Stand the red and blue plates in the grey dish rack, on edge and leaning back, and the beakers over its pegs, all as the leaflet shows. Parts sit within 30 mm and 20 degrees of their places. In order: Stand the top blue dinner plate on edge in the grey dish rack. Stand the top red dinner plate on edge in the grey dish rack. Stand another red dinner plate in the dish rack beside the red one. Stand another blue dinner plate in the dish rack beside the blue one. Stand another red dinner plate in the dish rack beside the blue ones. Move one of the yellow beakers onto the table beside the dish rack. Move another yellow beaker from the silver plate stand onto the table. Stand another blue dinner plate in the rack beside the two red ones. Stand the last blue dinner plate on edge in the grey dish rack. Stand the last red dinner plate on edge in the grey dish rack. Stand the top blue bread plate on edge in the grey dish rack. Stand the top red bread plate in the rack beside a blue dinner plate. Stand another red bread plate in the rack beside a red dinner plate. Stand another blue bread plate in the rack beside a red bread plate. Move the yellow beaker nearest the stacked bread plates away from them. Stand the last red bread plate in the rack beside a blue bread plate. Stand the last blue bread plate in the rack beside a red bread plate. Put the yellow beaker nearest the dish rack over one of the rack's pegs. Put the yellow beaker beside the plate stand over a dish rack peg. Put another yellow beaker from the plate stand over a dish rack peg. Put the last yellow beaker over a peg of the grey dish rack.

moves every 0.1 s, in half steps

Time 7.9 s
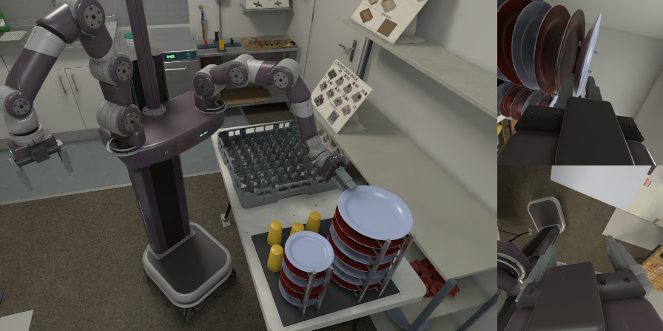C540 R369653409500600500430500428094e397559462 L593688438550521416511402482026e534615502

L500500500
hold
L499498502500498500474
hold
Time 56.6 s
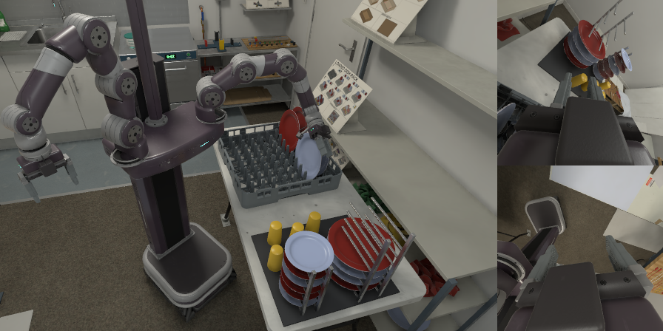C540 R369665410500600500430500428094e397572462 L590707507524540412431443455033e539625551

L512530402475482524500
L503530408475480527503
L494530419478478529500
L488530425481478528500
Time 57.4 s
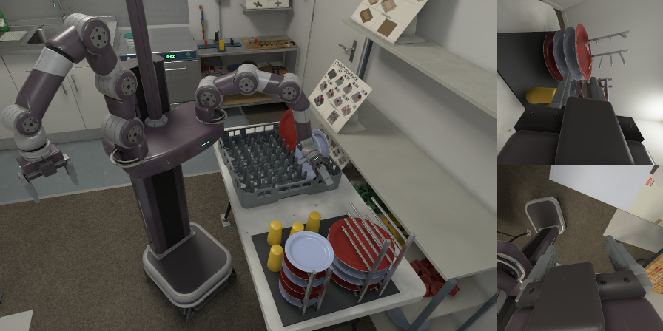C540 R369665409500600500430500428094e397572462 L588719473536525410472411464036e543640528

L480528432482480531500
L484526430483478529500
L491526427484478528500
L499524425482478527500
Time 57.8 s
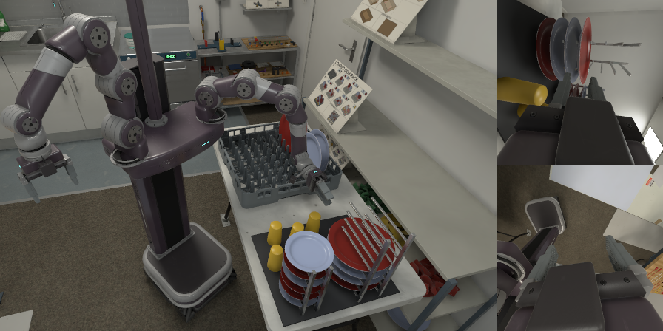C540 R369665409500600500430500428094e397572462 L586725461543523413493404472036e540646515

L508520431486480522500
L512512443489484517500
L508504467
L501502488498496503500
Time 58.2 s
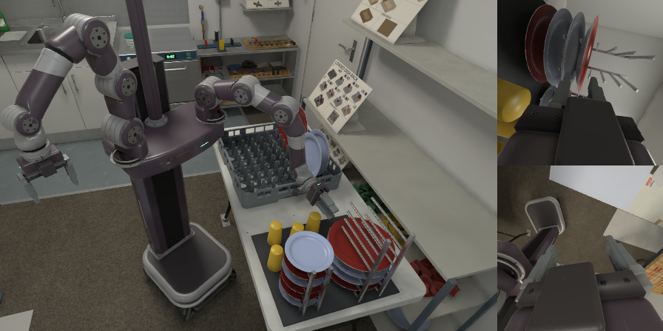C540 R369665409500600500430500428094e397572462 L587728447550521416510402481036e537651505

hold
L499498502
hold
hold
hold
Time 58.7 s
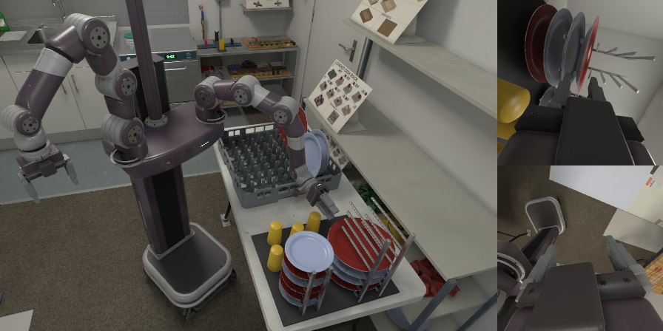C540 R369665409500600500430500428094e397572462 L588729447551521416511402482036e537651505

hold
L498498503
hold
L498498503
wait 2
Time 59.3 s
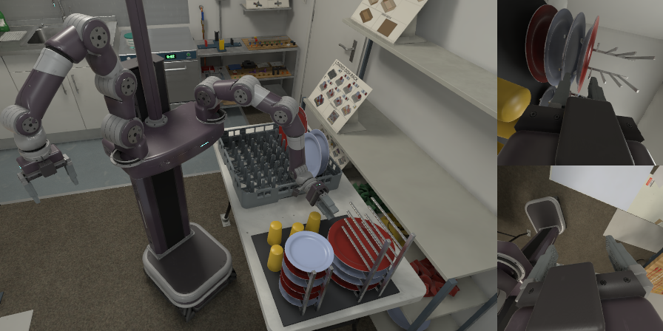C540 R369665409500600500430500428094e397572462 L587729447551521416511402482036e537651505

L510500485500500500491
L520504470
L522506464
L518506469
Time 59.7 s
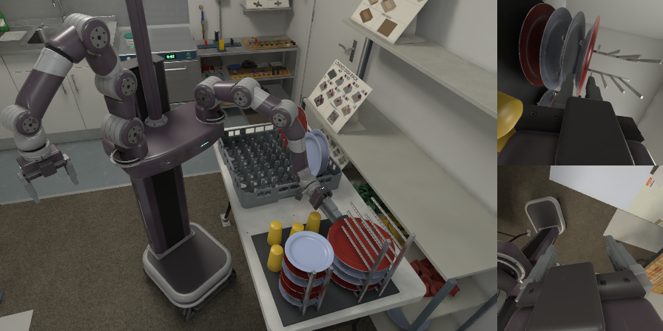C540 R369665409500600500430500428094e397572462 L590729443551521416511402482027e537654503

L515504477
L509502482
hold
L499500497
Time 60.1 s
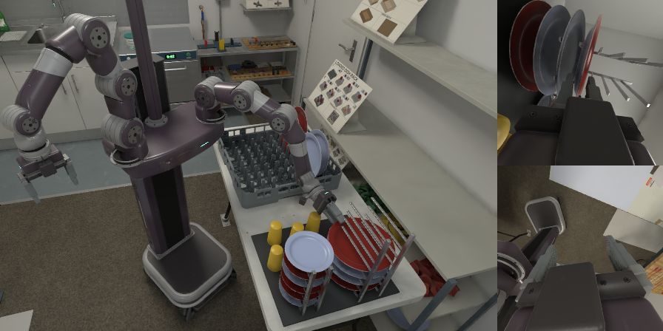C540 R369665409500600500430500428094e397572462 L593731438551521416511402482027e536656501

hold
L499498502500500500473
hold
hold
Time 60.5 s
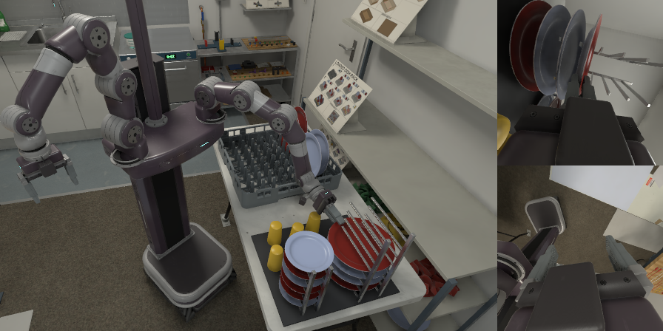C540 R369665409500600500430500428094e397572462 L593731438551521416511402482003e536656501

L500498500
hold
hold
L499498502
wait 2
L490490515498502499500
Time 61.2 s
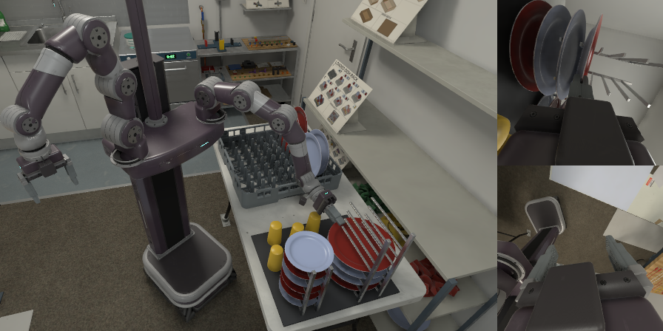C540 R369665409500600500430500428094e397572462 L593731438550521416511402482003e536656501

L482484531497504498500
L473484552497508498500
L465488568497512498500
L459492583497518498500
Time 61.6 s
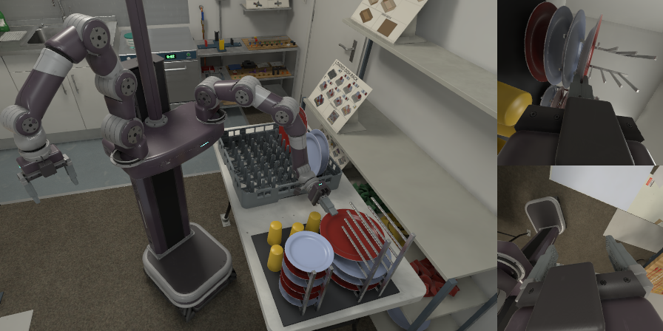C540 R369665409500600500430500428094e397572462 L587729449545520413509402482003e538652507

L454496594496524499500
L454496602497528501500
L455496604498530499500
L458494604498532499500
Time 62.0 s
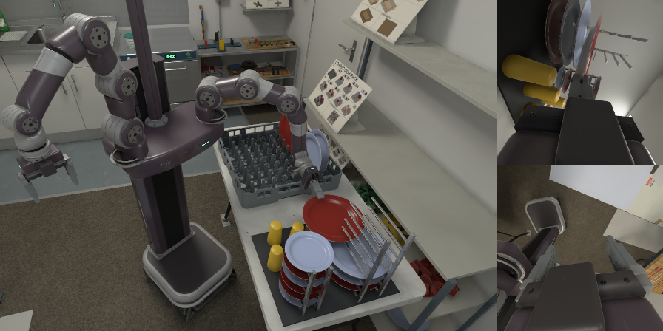C540 R369665409500600500430500428094e397572462 L578729470526520406505402480003e543650525

L458496604498532499500
L461494606504528493500
L466492605512520486500
L472484599516514479500
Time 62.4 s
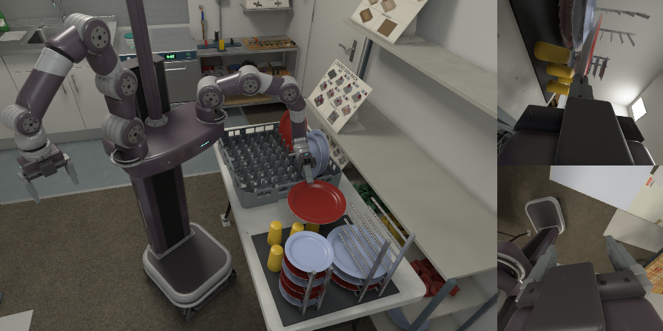C540 R369665410500600500430500428094e397572462 L570728492510526404495404474003e543648544

L477476588519512474500
L485468577523512472500
L491464568523514472500
L492462562523514472500
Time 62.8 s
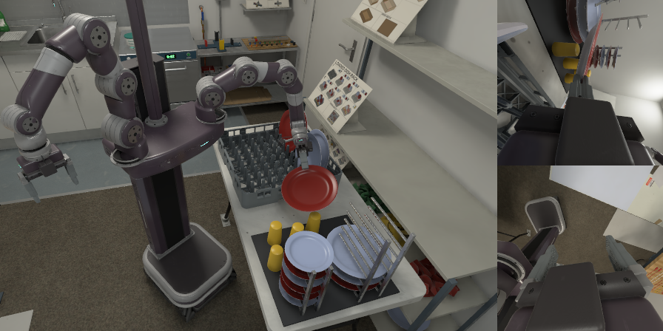C540 R369665410500600500430500428094e397572462 L568722508508540409474412459003e540636554

L493460558520514473500
L493458558522514474500
L495456559522514474500
L493456558523516472500
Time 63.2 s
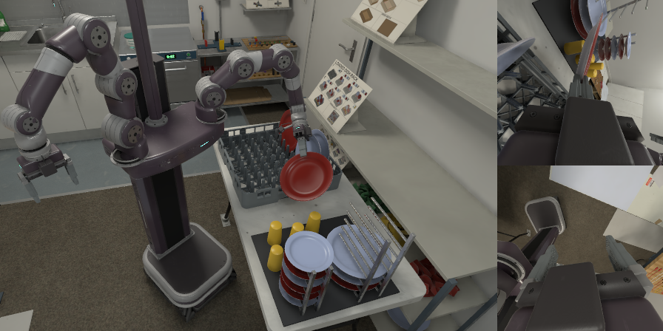C540 R369665410500600500430500428094e397572462 L567714520508554416455427449003e534622559

L491456557522516474500
L493454558524514475500
L493456558524514475500
L492456559524516475500
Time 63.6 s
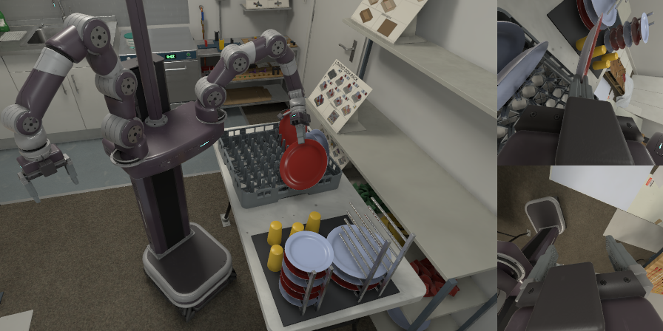C540 R369665410500600500430500428094e397572462 L565706532511567426437447443003e527609561

L490458558524516475500
L490460558524516475500
L488462557524516475500
L490460558522514474500
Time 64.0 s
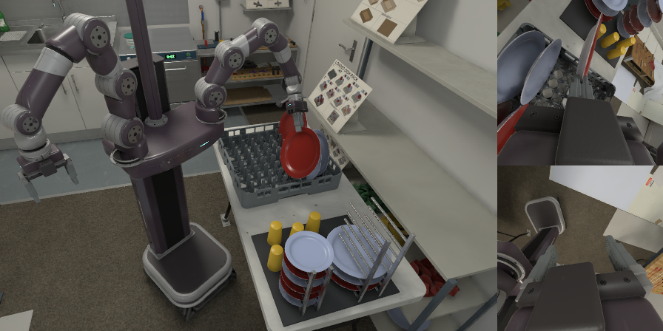C540 R369665410500600500430500428094e397572462 L564699543515576436425467443003e518599562

L490458558523514472500
L490460555522516471500
L491462554519516472500
L492476548516516472500
